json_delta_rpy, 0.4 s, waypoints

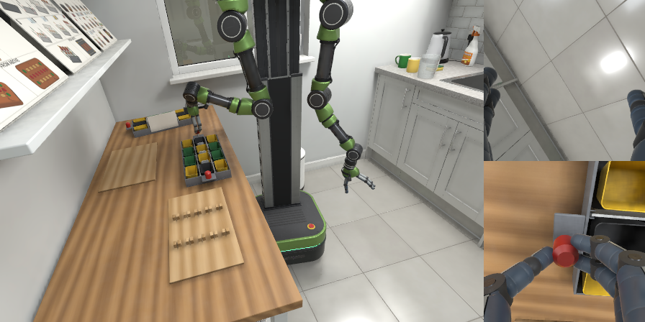R -24 -469 945, 0 0 -100, 95 32 0, 15, tips 0 -18 144, 12 15 146, -12 15 146. L 195 383 552, 29 41 -87, -50 -71 -50, 126, tips 0 75 145, 12 -74 147, -12 -74 147. Base. Camera 1327 -294 1539, -85 3 -53, 10 99 -10

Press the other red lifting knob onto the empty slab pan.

{"right": {"position": {"x": 1.0, "y": 0.8, "z": -24.3}, "rotation": {"roll": 0.6, "pitch": -1.7, "yaw": 0.1}, "grip": 0.00, "thumb": {"thumb_x": 0.0, "thumb_y": 23.9, "thumb_z": -11.4}, "index": {"index_x": 0.0, "index_y": -20.8, "index_z": -9.9}, "middle": {"middle_x": 0.0, "middle_y": -20.2, "middle_z": -9.2}}, "left": {"position": {"x": 0.2, "y": -0.1, "z": 0.0}}, "base": {"forward": -0.2, "left": -0.1, "turn_left": 0.0}}
